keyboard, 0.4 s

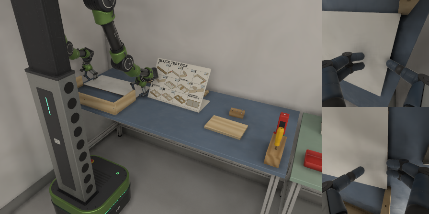R -184 888 1734, -29 94 16, 82 33 -46, 44, tips 0 -31 130, 12 30 131, -12 30 131. L -577 888 1978, 29 94 -16, -82 33 46, 43, tips 0 31 129, 12 -30 130, -12 -29 130. Base. Camera 905, 0 50 86, 100 1 0

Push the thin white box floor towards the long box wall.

R> a1 s2 x15 L> a1 s2 x15
